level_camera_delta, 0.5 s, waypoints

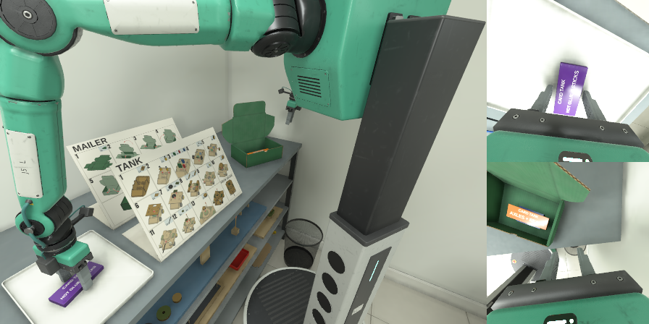R 264 348 1212, -13 99 8, 46 -1 89, 37. L -405 526 367, 0 100 0, 96 0 -29, 60. Base. Camera 547, 1 45 89, 100 -3 0

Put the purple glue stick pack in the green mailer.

R500500500500500500500 L500500499499500499492 B500500500
